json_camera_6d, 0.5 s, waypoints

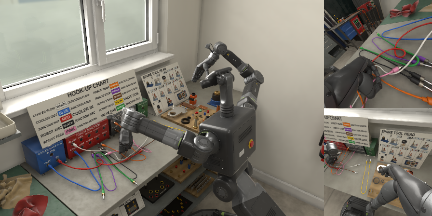R 239 -179 1716, -16 97 -16, -71 0 70, 96, tips 15 -12 123, 21 106 124, 4 106 125, -13 107 122, -28 104 102. L -236 249 1558, -24 88 42, -17 -46 87, 0, tips 17 -39 107, 19 -51 108, 6 -44 65, -10 -41 58, -21 -40 53. Base. Camera 974, 2 -88 -47
{"right": {"position": [0.239, -0.179, 1.716], "rotation": [-0.685, -0.227, -0.692, -0.710, -0.004, 0.704], "gripper": 0.096, "thumb": [0.015, -0.012, 0.123], "index": [0.021, 0.106, 0.124], "middle": [0.004, 0.106, 0.125], "ring": [-0.013, 0.107, 0.122], "little": [-0.028, 0.104, 0.102]}, "left": {"position": [-0.236, 0.249, 1.558], "rotation": [-0.955, -0.136, -0.264, -0.174, -0.465, 0.868], "gripper": 0.000, "thumb": [0.017, -0.039, 0.107], "index": [0.019, -0.051, 0.108], "middle": [0.006, -0.044, 0.065], "ring": [-0.010, -0.041, 0.058], "little": [-0.021, -0.040, 0.053]}, "base": [0.000, 0.000, 0.000]}

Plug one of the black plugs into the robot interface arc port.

{"right": {"position": [0.239, -0.180, 1.717], "rotation": [-0.685, -0.226, -0.692, -0.710, -0.005, 0.704], "gripper": 0.096, "thumb": [0.015, -0.012, 0.123], "index": [0.021, 0.106, 0.124], "middle": [0.004, 0.106, 0.125], "ring": [-0.013, 0.107, 0.122], "little": [-0.028, 0.104, 0.102]}, "left": {"position": [-0.207, 0.211, 1.557], "rotation": [-0.948, -0.290, -0.130, 0.023, -0.471, 0.882], "gripper": 0.000, "thumb": [0.022, -0.065, 0.085], "index": [0.026, -0.027, 0.086], "middle": [0.006, -0.045, 0.063], "ring": [-0.010, -0.041, 0.057], "little": [-0.021, -0.041, 0.053]}, "base": [0.000, 0.000, -0.001]}
